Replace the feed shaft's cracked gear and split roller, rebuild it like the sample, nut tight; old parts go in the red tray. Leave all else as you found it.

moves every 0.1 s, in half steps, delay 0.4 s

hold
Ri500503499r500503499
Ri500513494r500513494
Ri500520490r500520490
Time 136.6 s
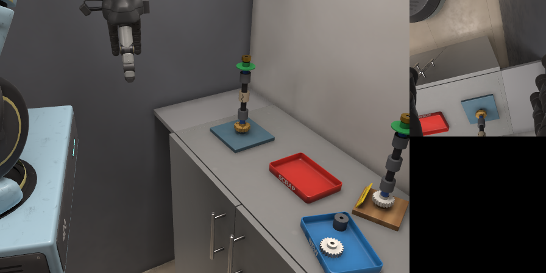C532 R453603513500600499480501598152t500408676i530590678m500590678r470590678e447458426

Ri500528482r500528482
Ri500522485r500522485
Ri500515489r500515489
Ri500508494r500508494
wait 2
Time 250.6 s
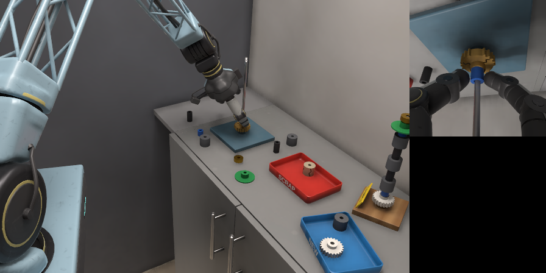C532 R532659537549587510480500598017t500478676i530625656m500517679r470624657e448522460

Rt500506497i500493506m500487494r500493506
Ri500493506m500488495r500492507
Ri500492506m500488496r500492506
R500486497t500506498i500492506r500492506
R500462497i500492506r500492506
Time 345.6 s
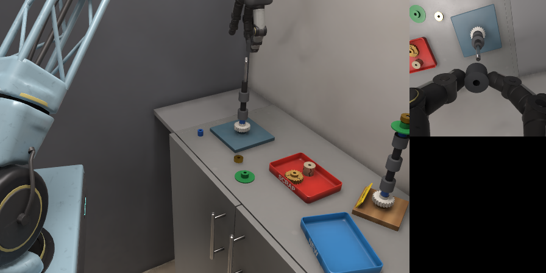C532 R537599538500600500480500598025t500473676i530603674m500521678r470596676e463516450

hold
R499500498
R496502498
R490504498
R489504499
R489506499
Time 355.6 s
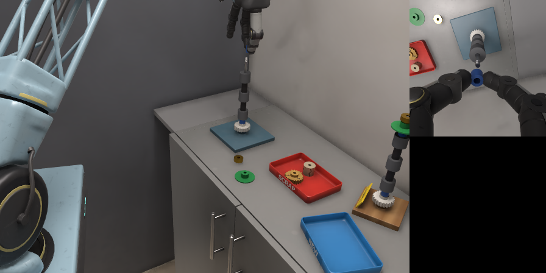C532 R535601538500600500480500598012t500480675i530600674m500515678r470594676e462514449

R499510498
R500510500
R500512500
R500512500
R499510498
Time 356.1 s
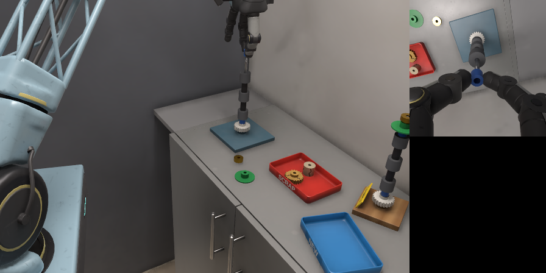C532 R533603538500600500480500598012t500480675i530600674m500515678r470594676e461514450

R499506498
hold
hold
R502520499
R502540499
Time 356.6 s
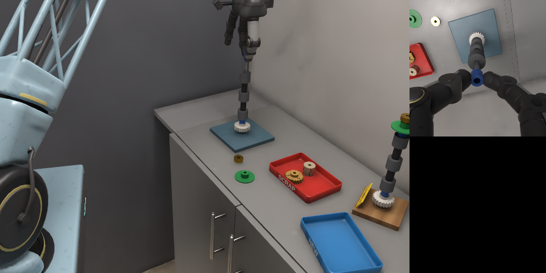C532 R533606538500600500480500598012t500480675i530600674m500515678r470594676e461515450

R500550500e495512512
R500540500
R499522498
R502510499502500499500
hold
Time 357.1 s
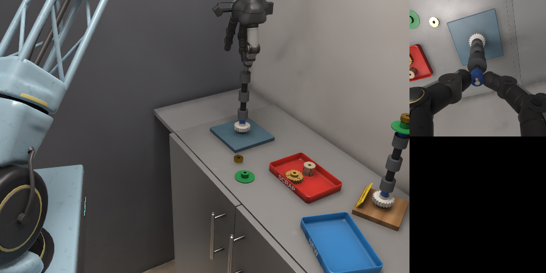C532 R533612538499600500480500598012t500480675i530600674m500515678r470594676e461516451

hold
hold
Rt500503499m500495499
Rt500501500m500499500
Rt500499500m500501500
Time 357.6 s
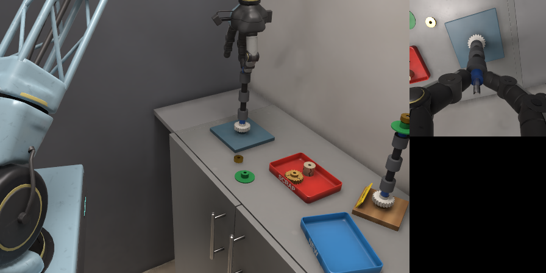C532 R533616538500600501480499598012t500480675i530600674m500515678r470594676e461517452

R497500497t500499500
R482492494t500499499m500501499
R461484491t500498500
R433478483500498500500t500494500i500502499m500505500r500502499
R417484473500496500500t500491500i500513492m500510500r500515492
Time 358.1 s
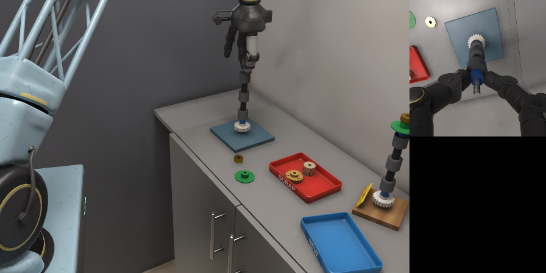C532 R533616538500600501480499598015t500479676i530600674m500517678r470594676e461517452

R434506453500486500500t500489500i500518488m500512500r500520489
R465530438497476500500t500491500i500518487m500510500r500522486
R502556422497468500500i500512490r500516489e503474469
R518568416498464501500i500508493r500511491e516482473
R527572411500462500500i500505496r500507494e526486472
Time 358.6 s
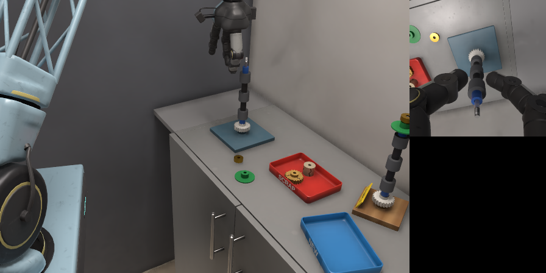C532 R520613534500600501478499598027t500473675i530606671m500523678r470602673e453509447

R530572412500462500500i500504497e532488473
R530572414500462500500e535492476
R528572413500462500500r500503497
R529572413500462500500
R529572413499462498500
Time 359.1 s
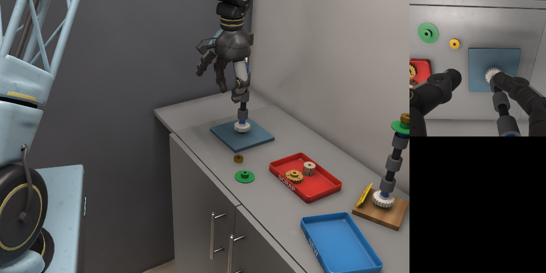C532 R521628514500600501450500587042t500466676i530623658m500531678r470620661e454502439

R527574417499464498500r500503497
R523576428500468500500
R517568452500478500500r500503497
R508554475r500503497e523522515
R500530494r500503497
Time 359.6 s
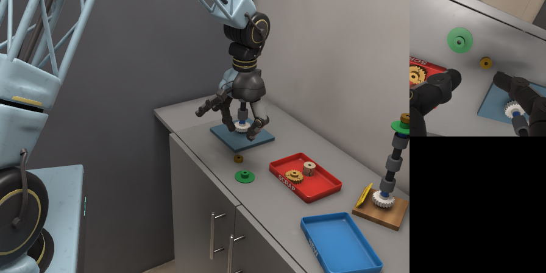C532 R529646493500600500425500566042t500466676i530625657m500531678r470619662e464500433

R499512498
R502500499500500500500r500505496
hold
hold
R498522501t500503500m500497500r500506494
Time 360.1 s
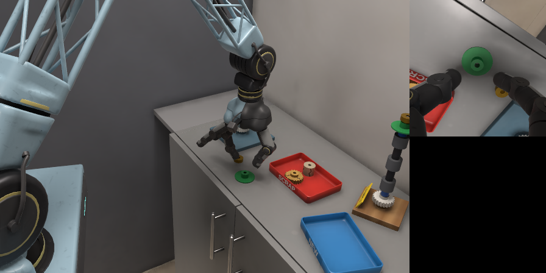C532 R531660484500600500417500555042t500466676i530625657m500531678r470616664e472504433

R500544500t500504500m500495500
R499558498t500504500
R500548497t500504500m500495500
R499528498t500504500m500495500
Rt500504500
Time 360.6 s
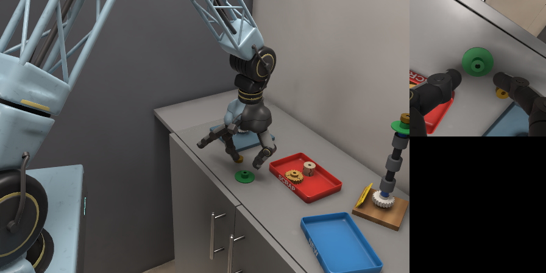C532 R531662484500600500417500555040t500467676i530625657m500530678r470621660e473505433

Rt500504500m500495500
Rt500504500m500496500
Rt500504500m500496500
Rt500504500m500495500
Rt500504500
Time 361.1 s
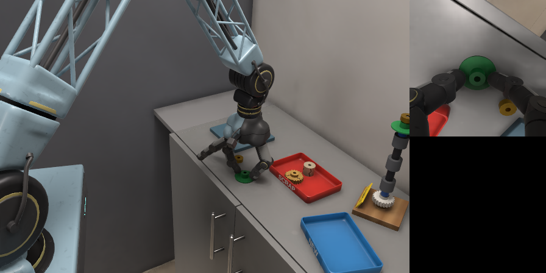C532 R531670484500600500417500555027t500473675i530625657m500523678r470619662e477510437

Rt500504500m500495500
Rt500501500m500498499
Rt500503499i500496504m500493497r500503497
Rt500505498i500493506m500490496r500498501
R500488500i500493506r500495504
R500466500t500507498i500492506m500490497r500494504
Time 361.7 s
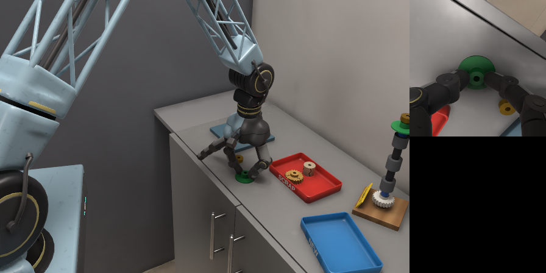C532 R531670484500600500417500555017t500477676i530625657m500518678r470619662e477510437

R501438507i500492506r500496503
R501412520i500492506r500498502e462464480
R501400538i500492505
R500398555i500492505
R500404565i500492505r500498501
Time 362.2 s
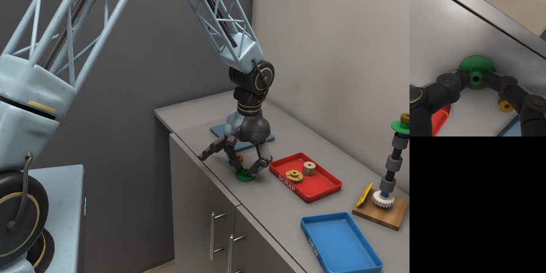C532 R531668484500600500417500555015t500478676i530618663m500516678r470611668e476508436

R500404568i500492505r500497502
R499404567500504500500i500493504r500496502
R499404564500508500500e475494508
R500402562500514500500e475498511
R496400561500522500500i500498500r500496502e477498509
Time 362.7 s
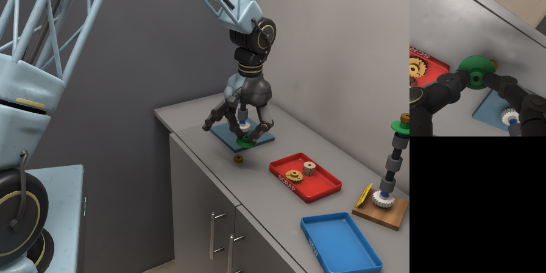C532 R531644494500600501417500555015t500478676i530606671m500516678r470608670e467501432

R495400556500532500500r500495503e479500510
R495400556500542500500i500498501e479502515
R496408566500552500500i500497501r500496502e485514529
R500422581501562502500r500499500e493532545
R515448589501566502500e508554562
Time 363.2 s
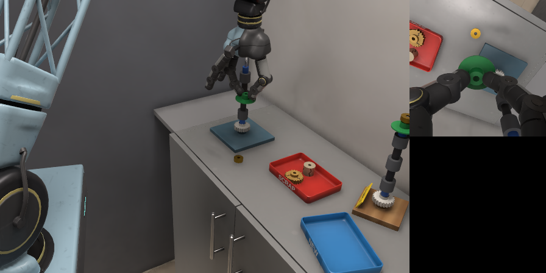C532 R531623509500600500421500561015t500478676i530599675m500516678r470604672e461499432

R534476592500562500500r500499500
R548498575500546500500r500497501
R553510547501526502500
R542512519501510502500
R522506505
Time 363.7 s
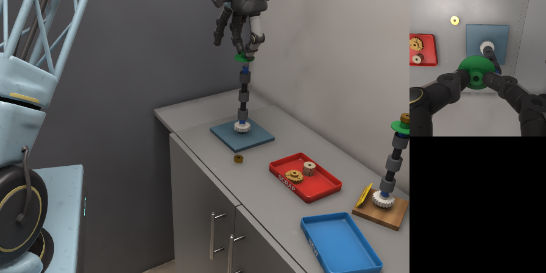C532 R531599528500600500458500591015t500478676i530594676m500516678r470599675e458505441

hold
R500500500502500499500
hold
hold
hold
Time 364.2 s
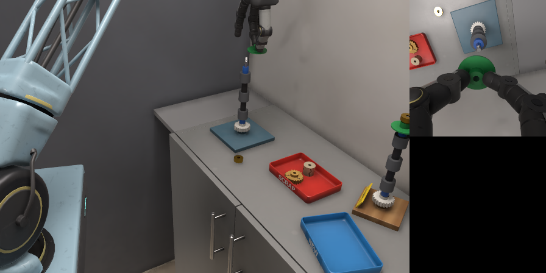C532 R541599539499600500480500598015t500478676i530594676m500516678r470596676e467518451

R499500498
R496500498
R490502498
R489502496
R489504496
R490502498
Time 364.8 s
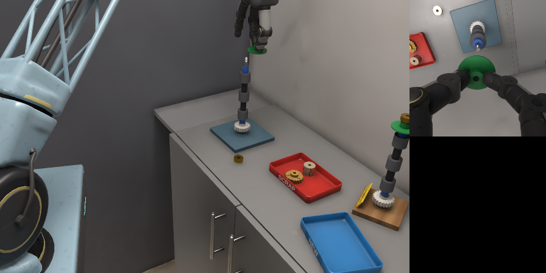C532 R540599539500600500480500598015t500478676i530594676m500516678r470596676e466518451

R489502499
R487502498
R487502498
R487502498
R490502498
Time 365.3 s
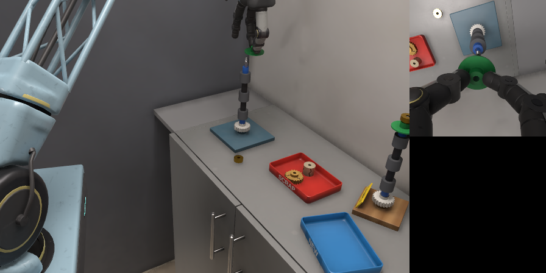C532 R538600539500600500480500598015t500478676i530594676m500516678r470596676e465516450

R490504498
R490504498
R489504496
R492506496
R495508497
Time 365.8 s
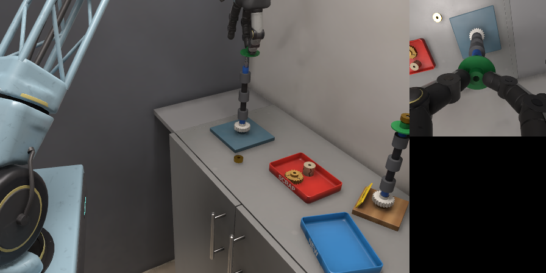C532 R535601538500600500479500598015t500478676i530594676m500516678r470596676e463514449

R497510500
R500510500
R500510500
R500512500
R500510500
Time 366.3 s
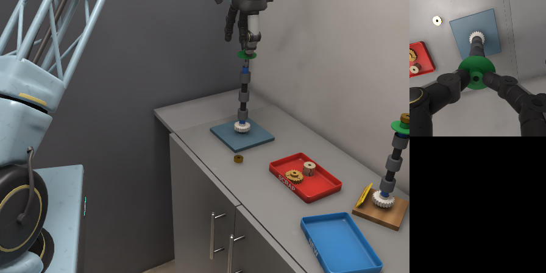C532 R533602538500600500480500598015t500478676i530594676m500516678r470596676e461513449

hold
R500502497
hold
hold
hold
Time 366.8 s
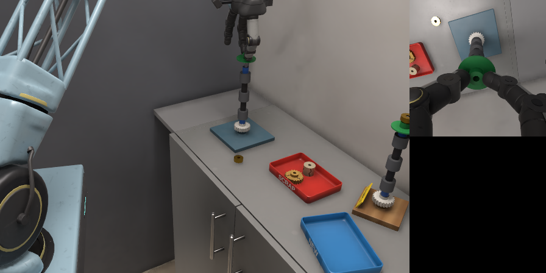C532 R533605538500600500479500598015t500478676i530594676m500516678r470596676e461514449

R500510500
R500520500
R500526500e495508510
R500522500
hold
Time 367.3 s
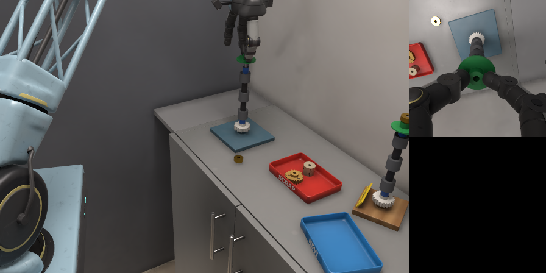C532 R533606538500600500479500598015t500478676i530594676m500516678r470596676e461514449

hold
hold
hold
hold
R502502499t500503499m500496499
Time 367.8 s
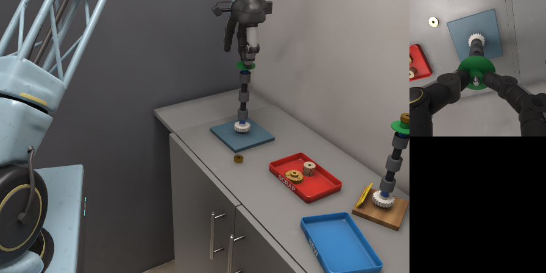C532 R533610538500600500480500598015t500478676i530594676m500516678r470596676e461515451

Rt500499500m500499500
Rm500501500
R496498498t500499500
R483492496t500499500m500501500
R465484493t500499500m500501500
R439480486t500495500i500502499m500505500r500502499
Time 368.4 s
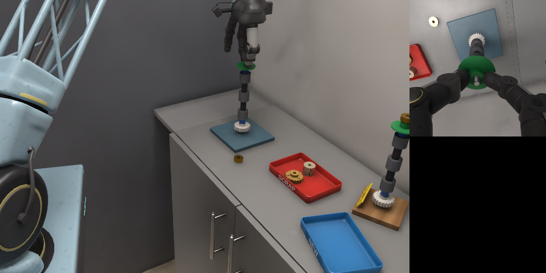C532 R533611538500600500480500598016t500478676i530594676m500517678r470596676e461515451

R422482479500498500500t500492500i500515492m500510500r500515492
R430504467500490500500t500489500i500520489m500512500r500517491
R457530455500480500500t500489500m500512500r500516490
R492560444498468501500t500493500i500514490r500515489
R514574439498460501500i500512491r500512490e514490483
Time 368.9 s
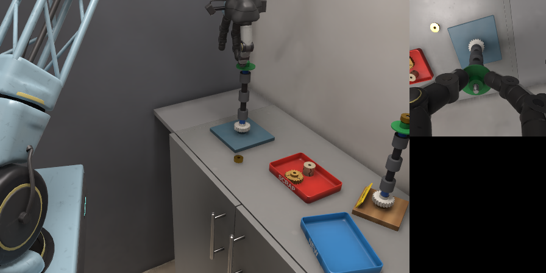C532 R529609537500600500479500598019t500476676i530594676m500519678r470596676e457511448

R523582434499448498500i500510492r500510492
R524584432499438498500
R525584437500430500500
R527588443500428500500
R527592448500426500500e552514493
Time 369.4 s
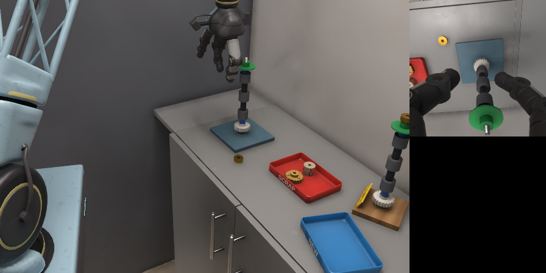C532 R518617525500600500460500592046t500464676i530618662m500533678r470619661e453503441

R524592451499426498500
R523592457499432498500
R521590463500442500500
R515574477500462500500
R507554489
